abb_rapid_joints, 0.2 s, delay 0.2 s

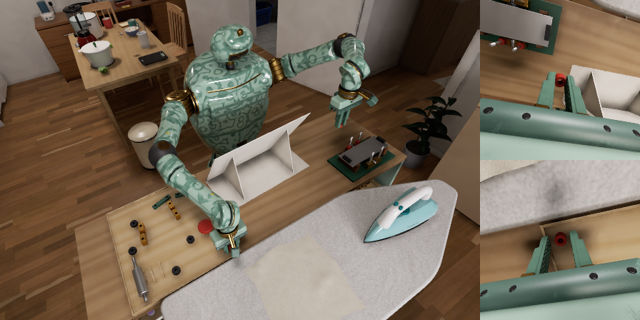R joints 109 34 -112 59 -103 93 -7, 639 -313 25, -1 1 -100, 2 -100 -1, 31. L joints 138 40 -108 89 -103 119 8, 526 231 247, 0 0 -100, 3 -100 0, 16. Torso joints 240. Base. Camera 1049 -446 889, -63 30 -72, 49 87 -6
T_ROB_R: MoveAbsJ [108.8,34.5,-111.5,59.4,-103.3,93.2,-6.6], vmax, fine, tool0;
T_ROB_R: g_MoveTo 31.3;
T_ROB_L: MoveAbsJ [138.0,39.7,-108.1,89.1,-103.1,118.5,8.2], vmax, fine, tool0;
T_ROB_L: g_MoveTo 16.3;
Set_torso [239.6];
Set_base [0.0,0.0,0.0];

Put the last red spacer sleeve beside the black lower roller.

T_ROB_R: MoveAbsJ [108.8,34.5,-111.5,59.6,-103.4,93.2,-6.5], vmax, fine, tool0;
T_ROB_R: g_MoveTo 0.3;
T_ROB_L: g_MoveTo 0.0;
Set_base [0.0,0.1,0.0];
